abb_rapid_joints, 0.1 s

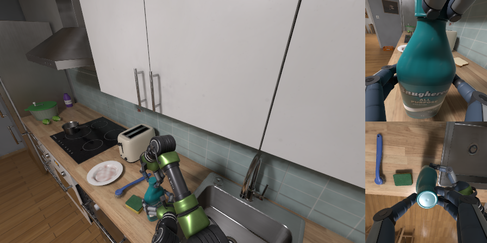R joints -22 45 80 -160 90 -27, 673 60 1153, 0 0 -100, -57 -82 0, 30, tips 0 -23 145, 12 24 147, -12 23 147. L joints -30 6 93 -44 -27 143, 671 55 1047, 85 48 -23, 49 -87 0, 92, tips 0 54 145, 12 -54 147, -12 -55 146. Torso joints 709. Camera 125 -10 1743, 88 -11 -47, -12 -99 0
T_ROB_R: MoveAbsJ [-22.1,44.8,80.4,-159.6,89.9,-26.6], vmax, fine, tool0;
T_ROB_R: g_MoveTo 29.7;
T_ROB_R: Set_thumb [0.0,-23.1,144.7];
T_ROB_R: Set_index [11.5,24.0,146.6];
T_ROB_R: Set_middle [-11.5,23.3,146.8];
T_ROB_L: MoveAbsJ [-30.0,6.1,93.3,-43.8,-27.1,142.6], vmax, fine, tool0;
T_ROB_L: g_MoveTo 91.5;
T_ROB_L: Set_thumb [0.0,54.1,144.5];
T_ROB_L: Set_index [11.5,-54.1,146.7];
T_ROB_L: Set_middle [-11.5,-54.9,146.3];
Set_torso [709.1];

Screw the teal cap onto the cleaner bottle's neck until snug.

T_ROB_R: MoveAbsJ [-22.5,44.4,81.2,-161.8,89.2,-23.6], vmax, fine, tool0;
T_ROB_R: g_MoveTo 14.6;
T_ROB_R: Set_thumb [0.0,-1.2,136.7];
T_ROB_R: Set_index [11.5,5.8,140.6];
T_ROB_R: Set_middle [-11.5,5.8,140.7];
T_ROB_L: MoveAbsJ [-32.0,8.7,90.1,-55.3,-32.5,154.3], vmax, fine, tool0;
T_ROB_L: g_MoveTo 76.9;
T_ROB_L: Set_thumb [0.0,27.7,144.1];
T_ROB_L: Set_index [11.5,-32.8,146.5];
T_ROB_L: Set_middle [-11.5,-33.1,146.0];
